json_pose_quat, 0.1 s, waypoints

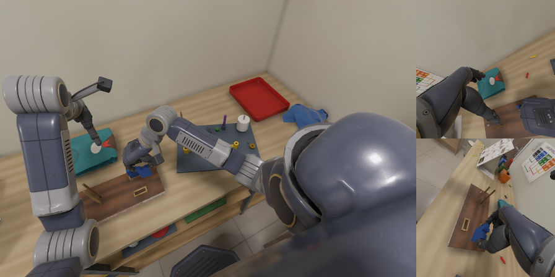R 478 -30 154, 0 -1 -100, 38 93 -1, 21, tips 15 21 125, 15 70 126, 6 45 63, -11 43 56, -22 42 51. L 572 34 324, 0 0 -100, -100 0 0, 96, tips 15 12 123, 21 -106 124, 4 -106 125, -13 -107 122, -28 -104 102. Base. Camera 95 -43 738, 49 -34 -80, -57 -82 0
{"right": {"position": [0.478, -0.030, 0.154], "rotation": [0.001, 0.191, 0.982, -0.003], "gripper": 0.021, "thumb": [0.015, 0.021, 0.125], "index": [0.015, 0.070, 0.126], "middle": [0.006, 0.045, 0.063], "ring": [-0.011, 0.043, 0.056], "little": [-0.022, 0.042, 0.051]}, "left": {"position": [0.572, 0.034, 0.324], "rotation": [0.000, -0.707, 0.707, 0.001], "gripper": 0.096, "thumb": [0.015, 0.012, 0.123], "index": [0.021, -0.106, 0.124], "middle": [0.004, -0.106, 0.125], "ring": [-0.013, -0.107, 0.122], "little": [-0.028, -0.104, 0.102]}, "base": [0.000, 0.000, 0.000]}

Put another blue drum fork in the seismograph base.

{"right": {"position": [0.471, -0.004, 0.152], "rotation": [-0.004, 0.134, 0.991, 0.000], "gripper": 0.007, "thumb": [0.017, 0.045, 0.118], "index": [0.018, 0.046, 0.119], "ring": [-0.011, 0.043, 0.055], "little": [-0.021, 0.041, 0.052]}, "left": {"position": [0.571, 0.033, 0.323]}}
